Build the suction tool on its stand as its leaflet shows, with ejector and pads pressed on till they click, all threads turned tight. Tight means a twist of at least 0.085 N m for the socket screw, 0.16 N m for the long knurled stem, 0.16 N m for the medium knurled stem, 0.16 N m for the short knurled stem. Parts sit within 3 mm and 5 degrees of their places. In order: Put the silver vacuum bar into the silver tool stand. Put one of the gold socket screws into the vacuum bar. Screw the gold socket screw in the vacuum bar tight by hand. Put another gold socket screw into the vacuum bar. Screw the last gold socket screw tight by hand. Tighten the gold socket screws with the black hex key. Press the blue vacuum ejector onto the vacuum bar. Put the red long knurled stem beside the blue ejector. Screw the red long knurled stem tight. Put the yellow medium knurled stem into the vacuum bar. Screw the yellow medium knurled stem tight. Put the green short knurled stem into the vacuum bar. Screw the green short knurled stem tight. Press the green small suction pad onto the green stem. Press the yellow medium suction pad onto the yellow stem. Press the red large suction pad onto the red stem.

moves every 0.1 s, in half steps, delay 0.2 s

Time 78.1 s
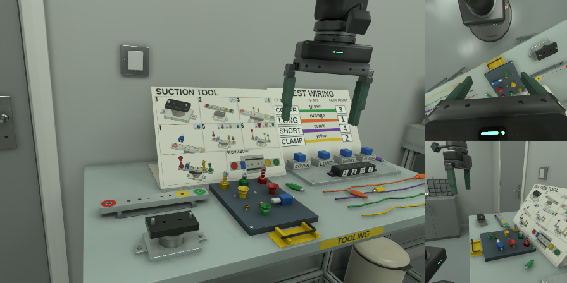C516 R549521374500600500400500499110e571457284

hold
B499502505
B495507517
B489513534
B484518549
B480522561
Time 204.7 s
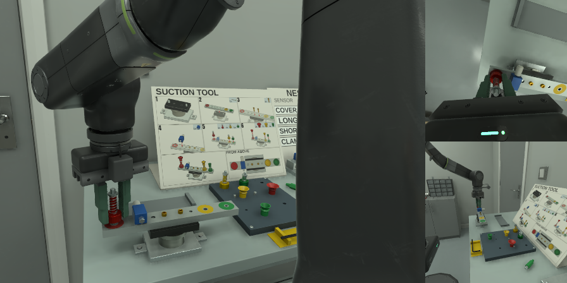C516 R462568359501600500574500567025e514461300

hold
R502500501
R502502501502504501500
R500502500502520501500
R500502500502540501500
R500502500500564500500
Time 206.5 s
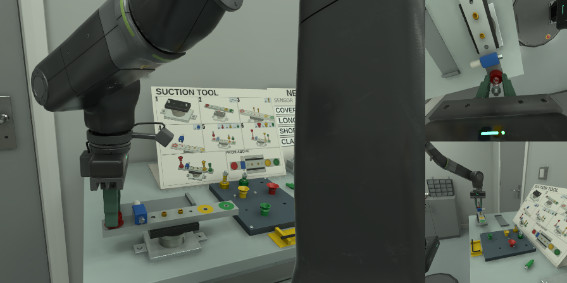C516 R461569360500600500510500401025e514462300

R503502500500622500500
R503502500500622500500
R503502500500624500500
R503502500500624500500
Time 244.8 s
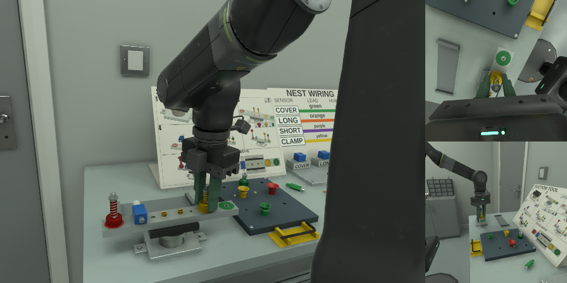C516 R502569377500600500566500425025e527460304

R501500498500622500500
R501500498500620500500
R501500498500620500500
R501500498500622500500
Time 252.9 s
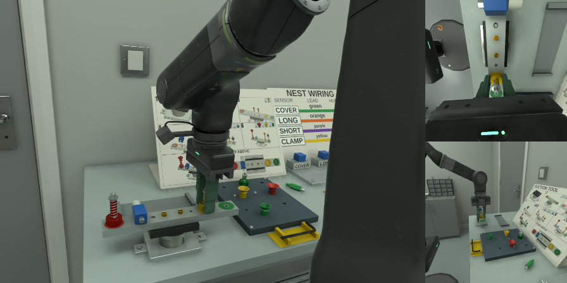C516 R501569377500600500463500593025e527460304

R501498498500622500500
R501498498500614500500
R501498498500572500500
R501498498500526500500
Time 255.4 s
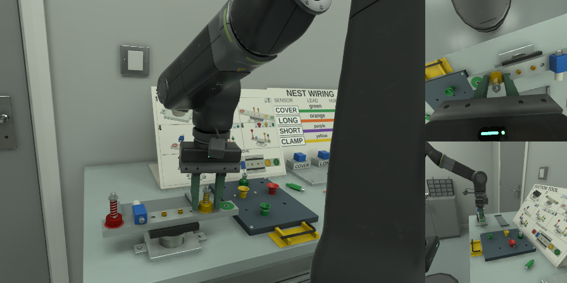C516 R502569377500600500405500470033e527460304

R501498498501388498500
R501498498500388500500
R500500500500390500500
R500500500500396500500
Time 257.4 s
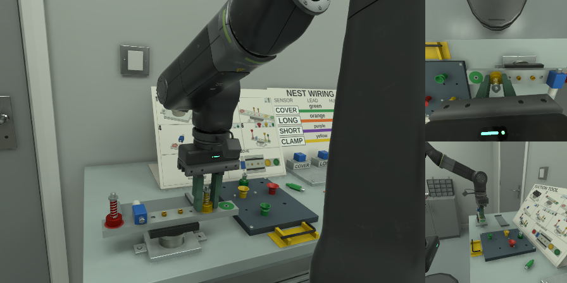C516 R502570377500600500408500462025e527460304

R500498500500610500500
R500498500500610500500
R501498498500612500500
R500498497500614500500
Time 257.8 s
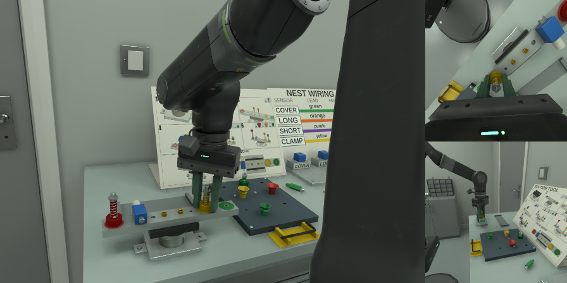C516 R501570377500600500408500540026e527460304

R498500499500614500500
R500500500500614500500
R500500500500614500500
R501500498500606500500
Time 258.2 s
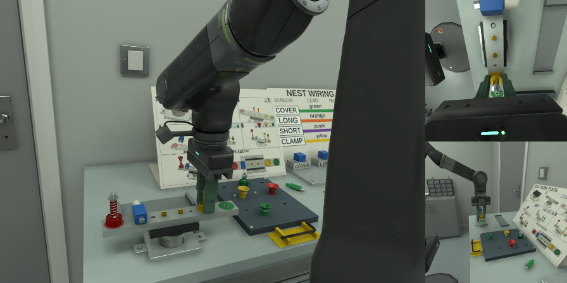C516 R501570377500600500466500594026e527460304

R501500498501568498500
hold
R501500498500506500500
hold
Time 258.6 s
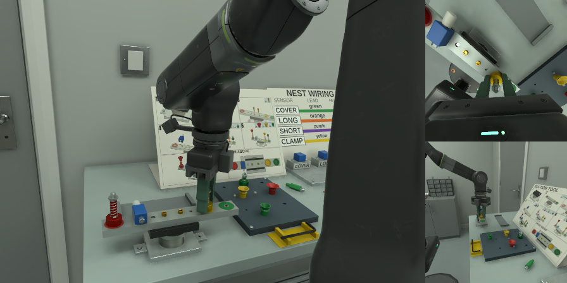C516 R501570377500600500533500594026e527460304

R501500498500504500500
R501500498500512500500
R501500498500520500500
R501500498500522500500
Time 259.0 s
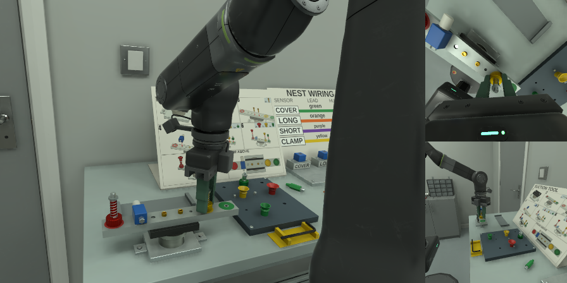C516 R501570377500600500536500593025e527460304

R501498498500522500500
R500498500500516500500
hold
R500498500502504501500
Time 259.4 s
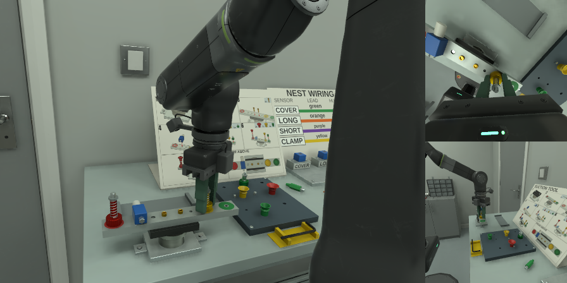C516 R501570377500600500548500588026e527460304

hold
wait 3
R500498500500502500510
R500498500500502500508
hold
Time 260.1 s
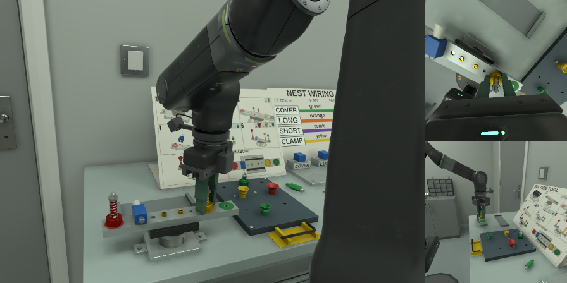C516 R501570377500600500549500587025e527460304

R501500498
hold
hold
hold
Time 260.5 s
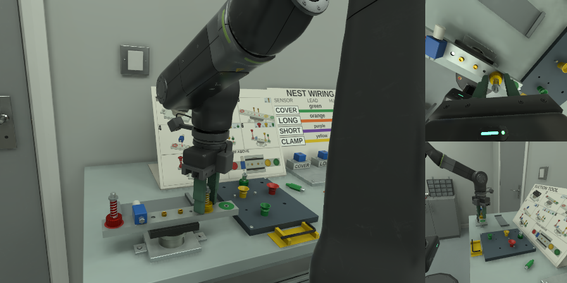C516 R501570377500600500549500587034e527460304

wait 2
R500472497
R500446497
R501436498
R500442500
R500462500
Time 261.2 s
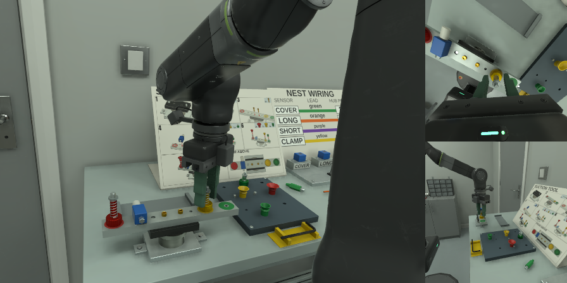C516 R501564377500600500550500587033e528459302

hold
hold
hold
hold
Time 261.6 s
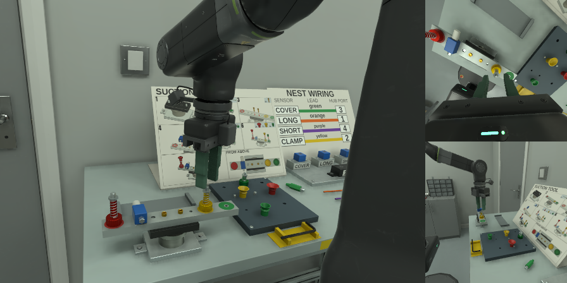C516 R501556377500600500549500587033e530458298

R508482515500472500509
R515468534500440500500
R525476556500416500500
R534494574500402500500
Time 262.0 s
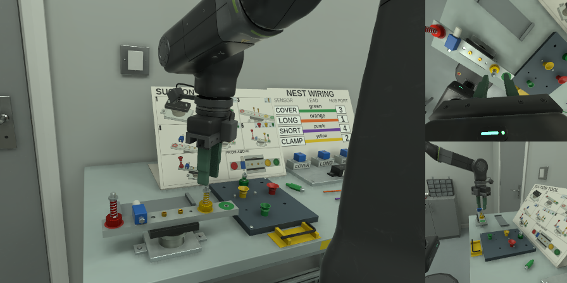C516 R502554379500600500537500593034e530458299

R537506582500396500500
R537514585500394500500
R537520582501394498500
R536524581501394498500
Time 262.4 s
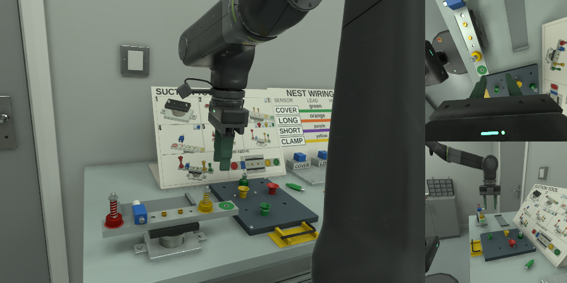C516 R509553395500600500467500594042e528461309

R537524580500394500500
R537528580500394500500
R535530578502394501500
R534532577502394501500
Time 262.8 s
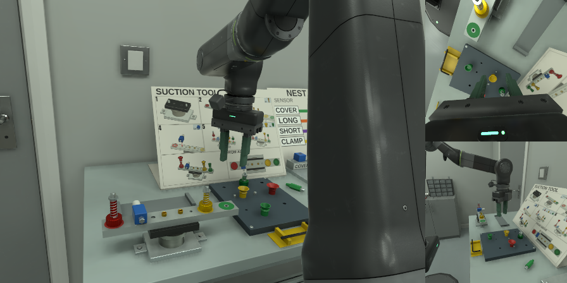C516 R517558413500600499410500543042e527467325

R534534574503394500500
R532538570501400498500
R525534553501418498500
R517528536500440500500
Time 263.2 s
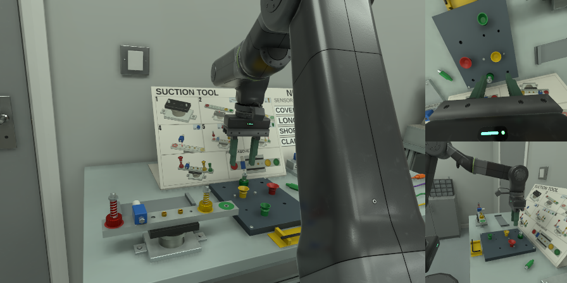C516 R525566430500600500406500467042e528476340

R507514517502468501500
hold
hold
R500498497501500498500
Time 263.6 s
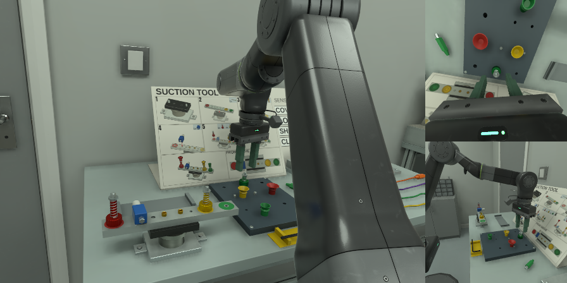C516 R528571437500600500424499435042e528482349

hold
hold
hold
hold
R500524497
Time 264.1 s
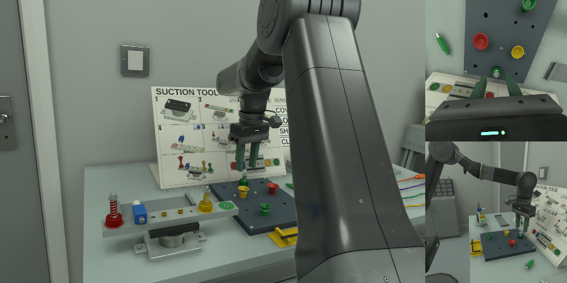C516 R528571437500600500424500435042e528482349

R498548499
R498556499
R500546500
R500526497
R500508497
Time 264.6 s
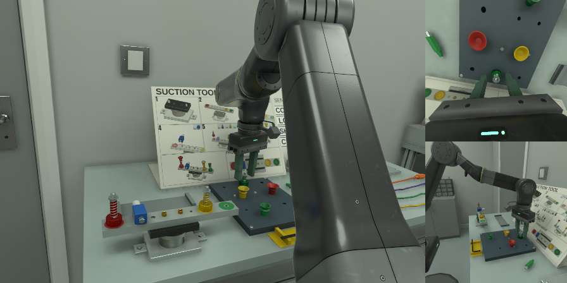C516 R528579437500600500424500435042e528484351

R500498497
hold
R501498498500500500460
R501498498500500500460
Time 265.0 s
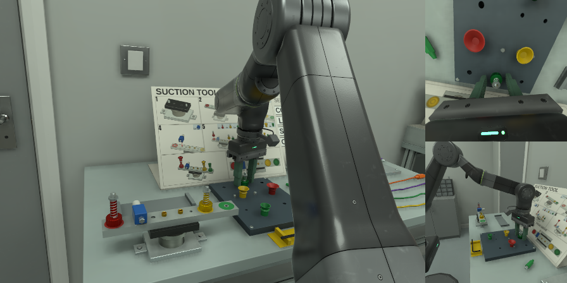C516 R528583436500600500424500435042e528485352

R500498497500500500460
R498498499500500500470
hold
hold
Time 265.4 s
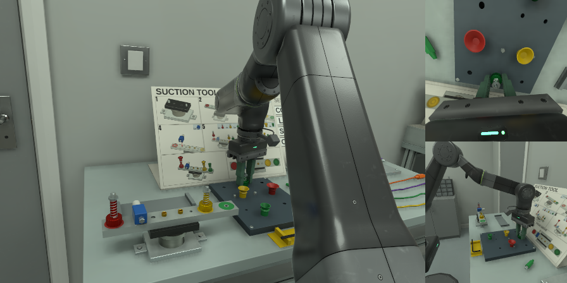C516 R528583437500600500424500435025e528485352

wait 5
R500480497
R498462496500496500500
R496454486500472500500
R494458471500444500500
R488460450500420500500
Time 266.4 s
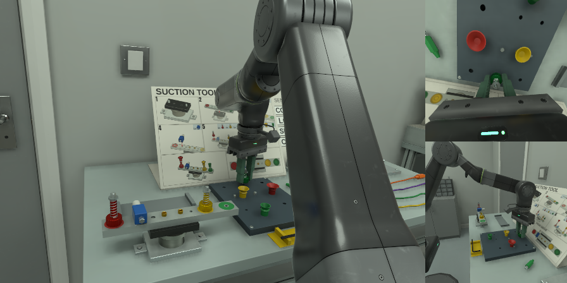C516 R528579436500600500424500435025e528484351

R483464435500406500500
R479468426500400500500
R480472425500400500500
R479476424500400500500
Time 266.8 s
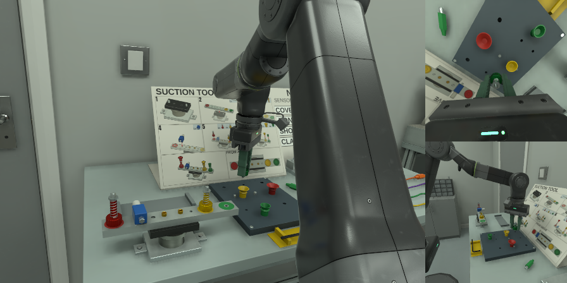C516 R525571427500600500469500405025e528476341

R480480422498398499500
R479482424500398500500
R480484422500398500500
R480486422500398500500
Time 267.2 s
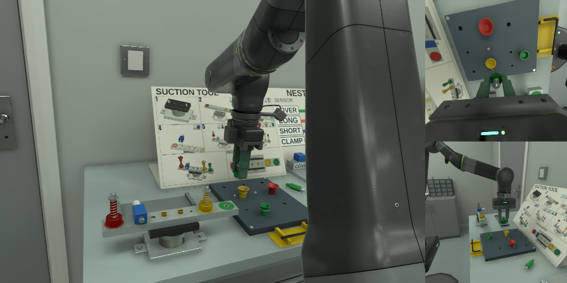C516 R521566411500600500542500409025e528468327

R480490422498398499500
R480492422497400500500
R480496425499406502500
R484502442500422500500
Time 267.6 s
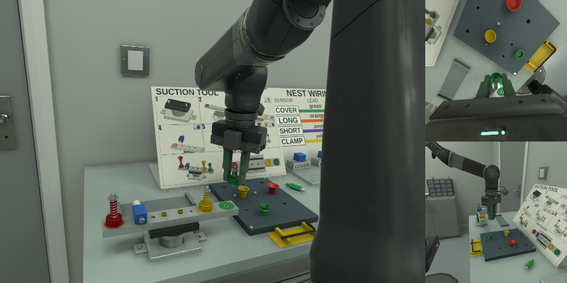C516 R516563395500600501593500463025e529462313

R490508460500444500500
R496506480499470502500
hold
hold
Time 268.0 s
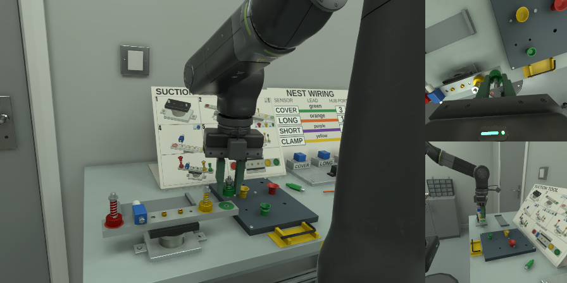C516 R512564383500600500598500520025e530459304

hold
hold
R501508498
R500518497
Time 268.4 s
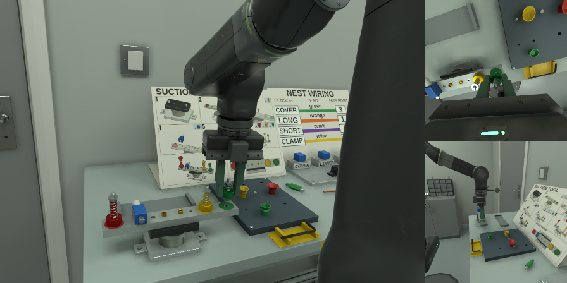C516 R512564382500600500597500524025e530459304

R500522497
R501518498
R500510500
hold
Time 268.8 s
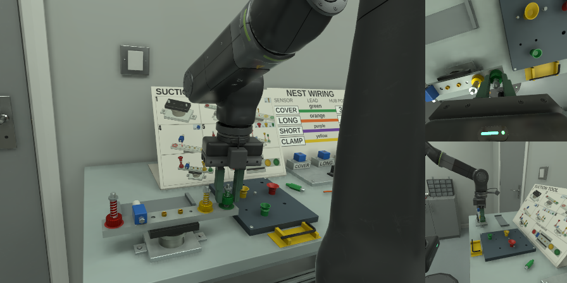C516 R512568382500600500597500524025e530460305

hold
R501498498501500498500
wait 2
R501500498
R501502498501502498500
R500502500501518498500
R501502498501540498500
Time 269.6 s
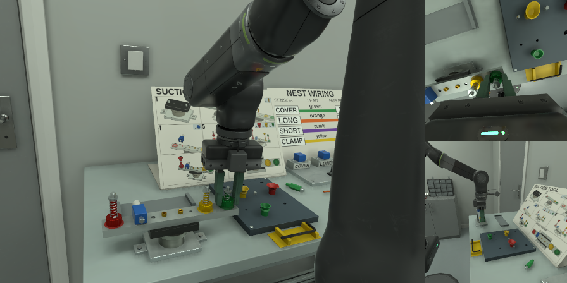C516 R512569382500600500597500524025e529460306

R501502498501564498500
R501502498500586500500
R501504498500604500500
R501504498498616499500
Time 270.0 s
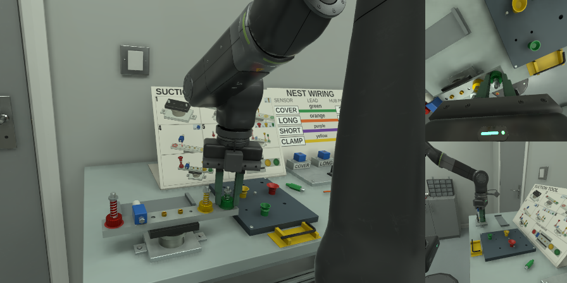C516 R512569382500600500600500497025e529460306

R501504498500622500500
R501502498500622500500
R501502498500622500500
R501502498500624500500
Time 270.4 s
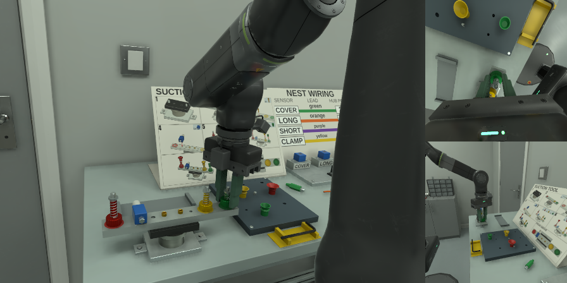C516 R512569382500600501566501425025e529460306

R501504498500624500500
R501504498500622500500
R501502498500622500500
R501502498500622500500
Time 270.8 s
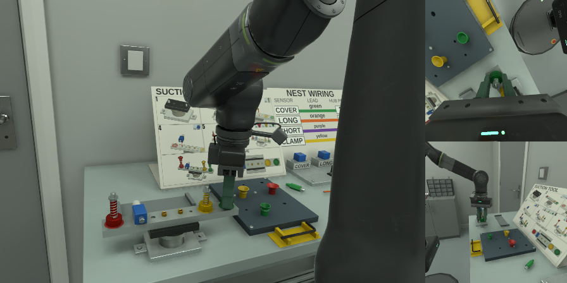C516 R512569382500600500483501402025e529460306

R501502498500622500500
R500502500502622501500
R500502500502624501500
R500504500500624500500
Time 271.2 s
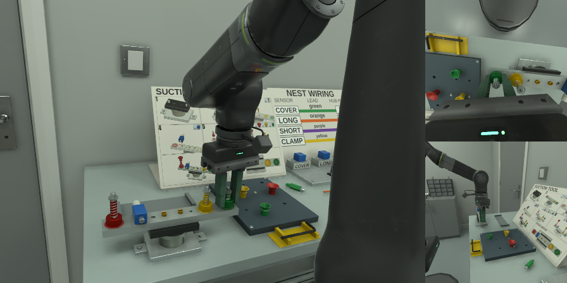C516 R512569382500600500412500452025e529460306

R500504500500622500500
R500504500502622501500
R500502500502622501500
R500502500500622500500
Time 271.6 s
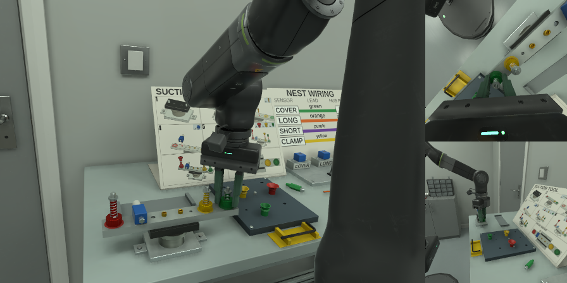C516 R512569382500600500408500539025e529460306

R500502500500622500500
R500502500502622501500
R500504500503624500500
R500504500501624498500
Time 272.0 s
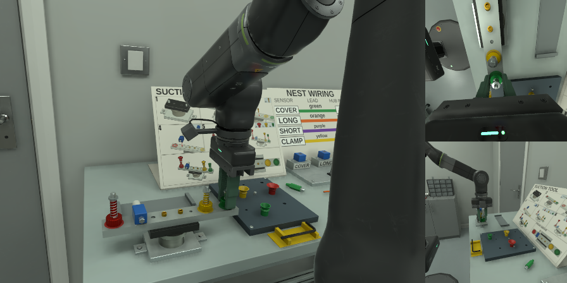C516 R512569382500600500472500596025e529460306

R500502500500622500500
R500502500502614501500
R500502500503572500500
R500502500500526500500
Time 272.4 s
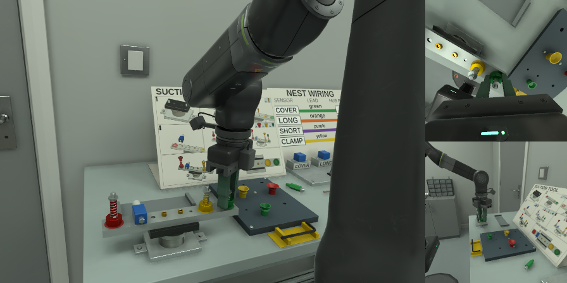C516 R512569382500600500558500581025e529460306

R500502500500504500500
hold
R500502500500498500510
R500502500500482500508
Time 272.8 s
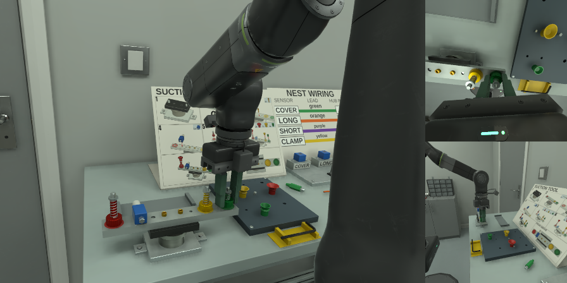C516 R512569382500600500581500559025e529460306

R500502500500460500500
R501502498500434500500
R500500497500414500500
R500498497500398500500
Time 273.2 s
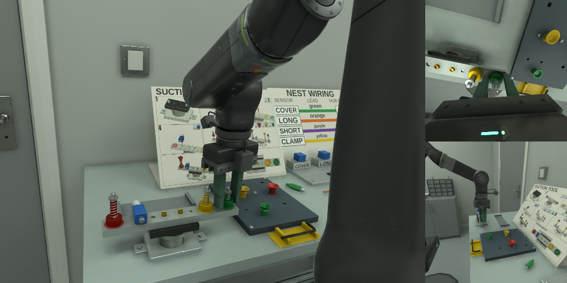C516 R512570382500600500572500569033e529460307

R501498498500386500500
R501498498500380500500
R501500498500378500500
R500500497500378500500
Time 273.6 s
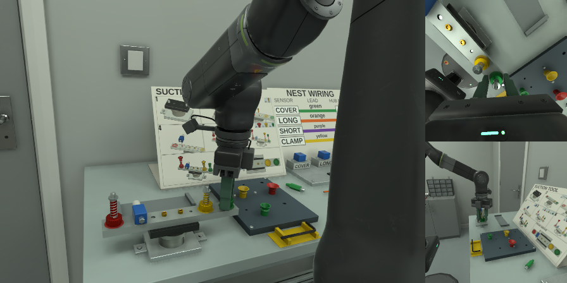C516 R512569382500600500508500600033e529460306

R501498498500378500500
R501498498500380500500
R501500498500380500500
R501500498500378500500
